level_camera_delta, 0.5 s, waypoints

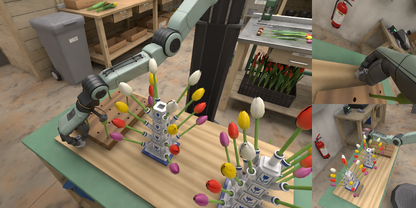R -328 572 441, -5 99 13, -88 1 -47, 8, tips 19 42 148, 31 68 150, 8 70 149, -13 49 72. Camera 1431, -1 66 76, 100 2 0

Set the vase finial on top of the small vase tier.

R500463500500499499492t500505499i499498499m500500500r500501499
